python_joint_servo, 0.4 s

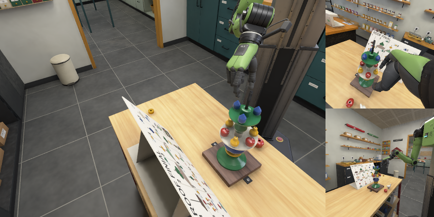R joints -7 13 126 -78 47, 457 -215 1035, 21 24 -95, 82 -56 4, 34, tips 15 13 124, 15 81 125, 7 43 74, -10 40 66. Torso joints 890. Camera 975 -286 1403, -68 -28 -67, -31 95 -8
arm.servo_j([-0.115, 0.226, 2.197, -1.359, 0.814])
arm.gripper.move(0.034)
arm.move_thumb(0.015, 0.013, 0.124)
arm.move_index(0.015, 0.081, 0.125)
arm.move_middle(0.007, 0.043, 0.074)
arm.move_ring(-0.010, 0.040, 0.066)
torso.move(0.890)

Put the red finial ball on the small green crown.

arm.servo_j([-0.216, 0.101, 2.006, -1.077, 0.568])
